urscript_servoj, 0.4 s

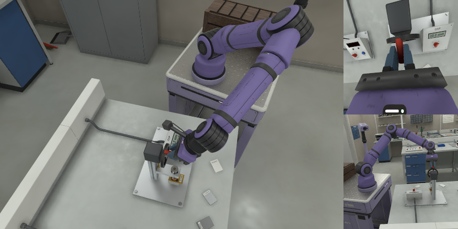R joints 120 -49 117 97 10 52 -100, 850 41 287, 13 -55 -82, -97 -23 -1, 16. Camera 1185 212 1002, -53 -29 -80, -47 88 0
servoj([2.0902, -0.8538, 2.0405, 1.6973, 0.1707, 0.9128, -1.7397])
rq_move(212)

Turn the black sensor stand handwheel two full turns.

servoj([2.0768, -0.8405, 2.0318, 1.7136, 0.1629, 0.9172, -1.7423])
rq_move(217)
